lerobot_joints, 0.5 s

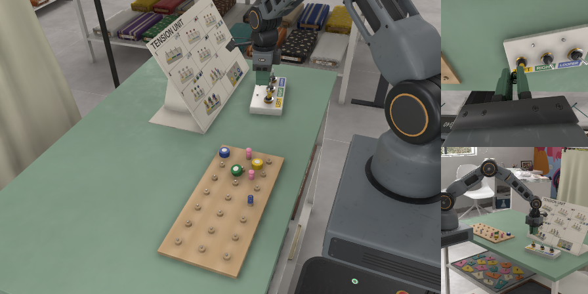R joints 38 46 86 1 48 -51, 471 -324 113, 0 1 -100, 21 -98 -1, 12. Torso joints 496. Base. Camera 153 664 701, 33 -70 -63, -92 -40 -4
{"j1.pos": 38.4, "j2.pos": 46.3, "j3.pos": 85.8, "j4.pos": 0.9, "j5.pos": 48.4, "j6.pos": -51.4, "grip.pos": 13, "t1.pos": 496.2, "forward.pos": 0.0, "left.pos": 0.0, "turn_left.pos": 0.0}

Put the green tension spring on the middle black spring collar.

{"j1.pos": 44.5, "j2.pos": 56.7, "j3.pos": 69.1, "j4.pos": 0.3, "j5.pos": 54.4, "j6.pos": -57.0, "grip.pos": 10, "t1.pos": 496.3, "forward.pos": 0.1, "left.pos": 0.0, "turn_left.pos": 0.0}
